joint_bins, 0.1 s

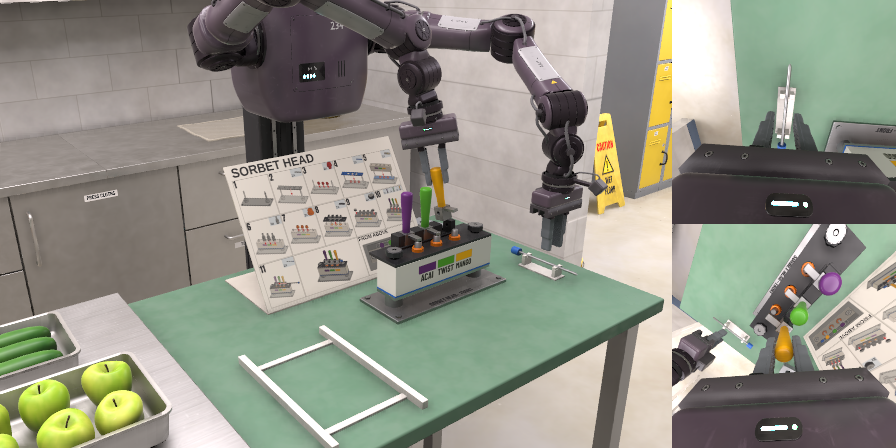R joints 117 4 -115 103 -55 11 56, 428 76 227, 14 14 -98, -70 -69 -19, 23. L joints 87 38 -113 70 -65 7 -57, 561 291 73, 0 -1 -100, 0 -100 1, 26. Torso joints 854. Base. Camera 1337 -796 604, -77 53 -36, 57 82 -2

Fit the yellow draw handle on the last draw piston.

128 129 127 129 128 127 128 22 128 128 128 128 128 128 128 60 128 128 128 128
